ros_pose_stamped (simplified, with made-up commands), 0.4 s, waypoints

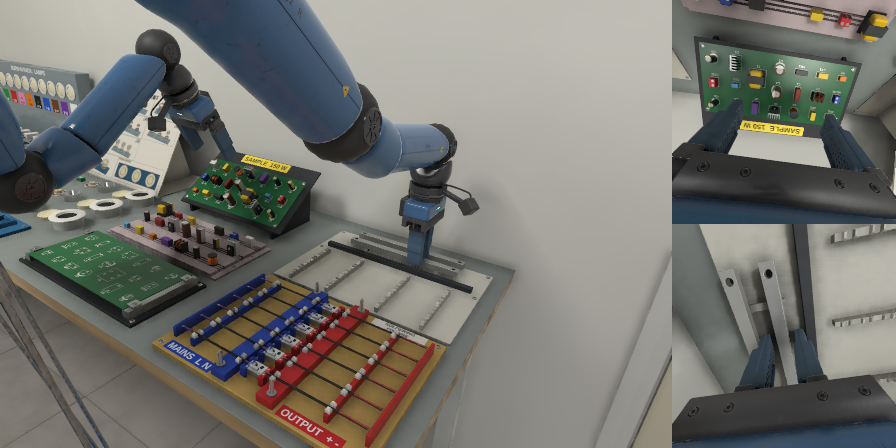R 677 -210 829, 0 0 -100, -100 -4 0, 26. L 551 239 985, 50 3 -87, -1 100 3, 94. Base. Camera -61 -505 1223, 76 51 -40, 58 -82 5
right_pose: {position: {x: 0.6767, y: -0.2103, z: 0.8288}, orientation: {x: -0.720, y: 0.694, z: 0.001, w: 0.001}}
right_gripper: {position: 0.0263}
left_pose: {position: {x: 0.5510, y: 0.2392, z: 0.9854}, orientation: {x: -0.001, y: 0.966, z: 0.014, w: 0.259}}
left_gripper: {position: 0.0940}
base: {forward: 0.0000, left: 0.0000, turn_left: 0.000}

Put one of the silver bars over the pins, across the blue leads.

right_pose: {position: {x: 0.6768, y: -0.2103, z: 0.8304}, orientation: {x: -0.720, y: 0.694, z: 0.000, w: 0.002}}
right_gripper: {position: 0.0003}
left_pose: {position: {x: 0.5508, y: 0.2394, z: 0.9857}, orientation: {x: -0.001, y: 0.966, z: 0.014, w: 0.259}}
base: {forward: -0.0001, left: 0.0000, turn_left: 0.000}
